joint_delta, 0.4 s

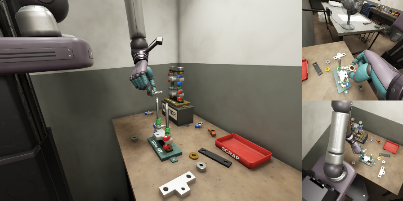R joints -14 49 10 122 127 -55 33, 352 -26 241, 30 -29 -91, -70 -72 -1, 7, tips 16 31 124, 16 63 125, 7 45 63, -10 43 56, -22 41 51. Torso joints 902. Base. Camera 165 -512 372, 33 89 -30, 93 -36 -6

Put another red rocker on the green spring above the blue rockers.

R510526504457500499475493t502516495i502484494m500500500r500500500l501499501
